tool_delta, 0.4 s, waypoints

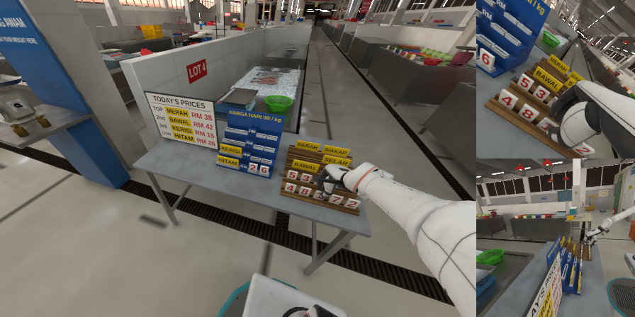R 372 568 425, 2 100 8, 33 -8 94, 20, tips 21 46 177, 34 87 179, 9 87 178, -14 57 94, -30 55 85. Base. Head 20 42. Camera 637, 0 66 75, 100 0 0

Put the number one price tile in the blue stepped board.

R500498518500500500483t500508500i500488499m500491500r500501499l500500500 B500500500 E499500
